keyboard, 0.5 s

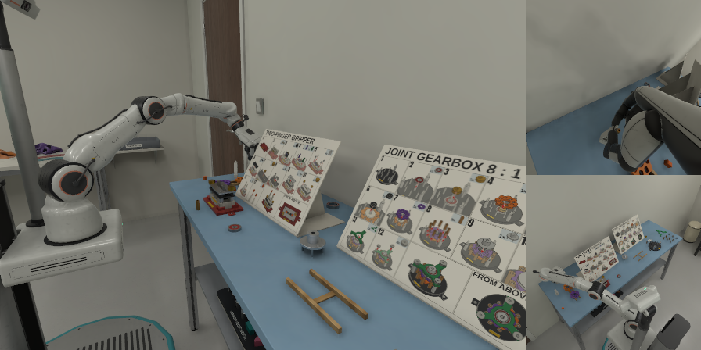R -22 310 1360, 11 98 14, 81 0 -59, 1, tips 24 50 153, 26 82 156, 9 63 90, -14 58 80, -31 59 73. Base. Camera 387, 0 26 96, 100 1 0

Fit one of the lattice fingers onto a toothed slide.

> a24 r60 s56 k1 q12 j1 x1 ring 0 3 -2
